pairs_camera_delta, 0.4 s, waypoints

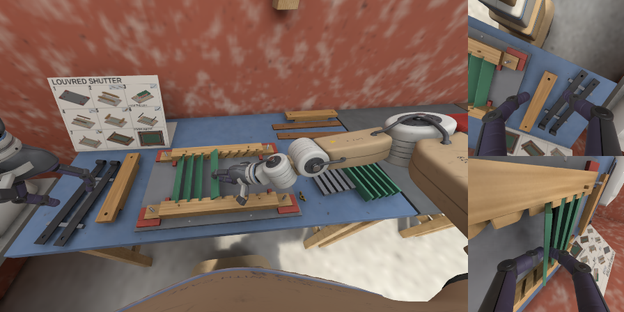R -56 76 544, -72 17 68, -67 -43 -60, 1, tips 0 -9 145, 0 9 146. L -388 91 371, 0 65 76, -85 40 -34, 53, tips 0 35 146, 0 -35 146. Base. Camera 530, 0 -65 -76

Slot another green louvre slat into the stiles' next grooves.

R: position x=-17 y=+12 z=+11 grip=-1 thumb thumb_x=+0 thumb_y=+22 thumb_z=-12 index index_x=+0 index_y=-33 index_z=-21 | L: position x=+0 y=+0 z=+0 grip=+1 thumb thumb_x=+0 thumb_y=+0 thumb_z=+0 index index_x=+0 index_y=-1 index_z=+0 | base forward=+0 left=+0 turn_left=+0.0
